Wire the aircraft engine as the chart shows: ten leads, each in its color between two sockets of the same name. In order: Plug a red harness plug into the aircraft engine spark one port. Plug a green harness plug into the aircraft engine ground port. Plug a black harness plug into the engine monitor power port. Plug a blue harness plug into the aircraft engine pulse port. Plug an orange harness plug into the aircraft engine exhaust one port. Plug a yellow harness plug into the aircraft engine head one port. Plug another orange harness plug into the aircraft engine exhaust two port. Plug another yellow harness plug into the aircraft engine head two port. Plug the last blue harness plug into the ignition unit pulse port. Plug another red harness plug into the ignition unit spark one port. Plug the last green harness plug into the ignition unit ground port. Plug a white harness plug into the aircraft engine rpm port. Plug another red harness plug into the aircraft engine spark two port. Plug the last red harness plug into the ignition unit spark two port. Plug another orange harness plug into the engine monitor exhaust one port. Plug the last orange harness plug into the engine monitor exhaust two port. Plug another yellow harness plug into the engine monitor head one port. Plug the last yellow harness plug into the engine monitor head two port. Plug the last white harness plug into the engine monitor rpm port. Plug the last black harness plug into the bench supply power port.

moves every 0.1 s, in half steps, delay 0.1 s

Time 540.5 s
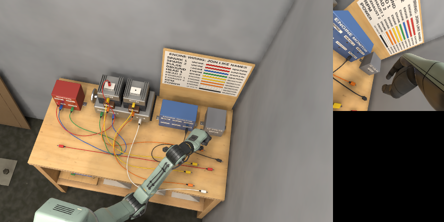C563 R572883394553585499535479591009t520536649i521576650m508553589r486548579e485890320

R546604454480480491500
R544604454481482489500
R541604455482482492500
R534596462485484494500
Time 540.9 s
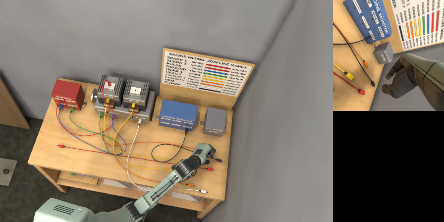C563 R583906384559581495520492598009t520536649i521576650m508553589r486548579e483894311

R523588473489488495500
R511568485493494497500
R505544493
R501522498
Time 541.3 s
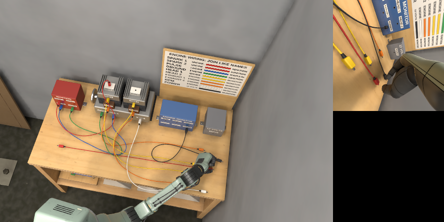C563 R587921380561579493514498599009t520536649i521576650m508553589r486548579e482896308

hold
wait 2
R500500500
hold
R500504500501496498500
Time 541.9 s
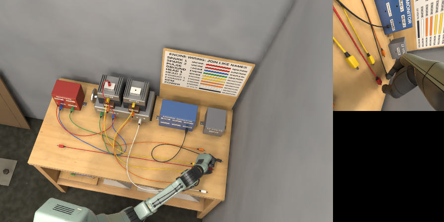C563 R586922380561579493514497599009t520536649i521576650m508553589r486548579e482896307

R501514503501492498500
R501522503500490500500
R500524500500492500500
R500522500
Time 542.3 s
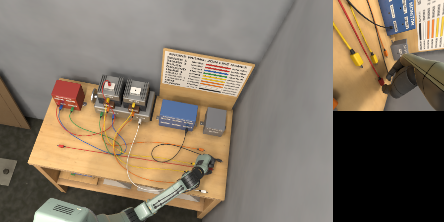C563 R587926380562579497508497600009t520536649i521576650m508553589r487548579e481896306

R500520500500498500500
R500514500
R500506500
hold
